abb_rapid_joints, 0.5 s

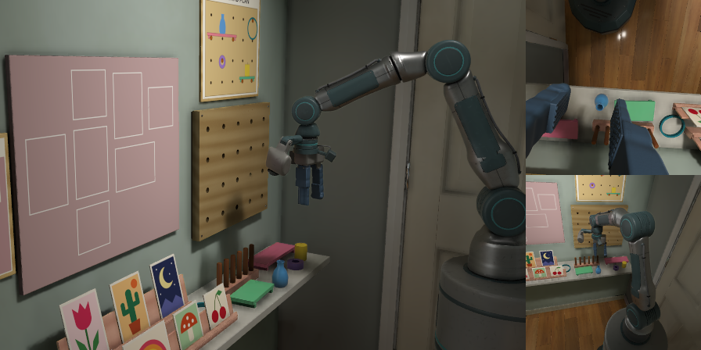R joints -29 19 98 0 63 28, 486 253 281, -1 -1 -100, -2 100 -1, 52. Torso joints 131. Base. Camera -457 1544 665, 63 -75 -19, -76 -65 2
MoveAbsJ [-29.1,19.3,98.0,-0.2,63.4,28.1], vmax, fine, tool0;
g_MoveTo 52.0;
Set_torso [131.0];
Set_base [0.0,0.0,0.0];

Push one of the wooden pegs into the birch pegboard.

MoveAbsJ [-25.1,35.1,84.1,0.1,62.8,18.0], vmax, fine, tool0;
g_MoveTo 26.8;
Set_base [0.1,-0.1,0.0];
